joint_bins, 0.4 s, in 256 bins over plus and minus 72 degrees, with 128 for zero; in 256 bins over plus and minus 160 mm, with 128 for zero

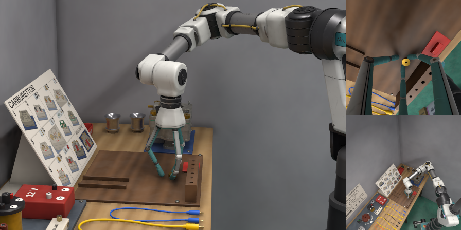R joints 77 87 -96 117 -100 72 67, 343 -383 13, 0 0 -100, -82 57 0, 28, tips 0 -21 199, 18 10 199, -18 9 199. Torso joints 406. Base. Camera 1109 966 644, -48 -83 -28, -87 49 2

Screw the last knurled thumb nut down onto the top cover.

128 128 128 128 128 127 128 54 128 128 128 129 128 128 127 129 128 128 128 128 128
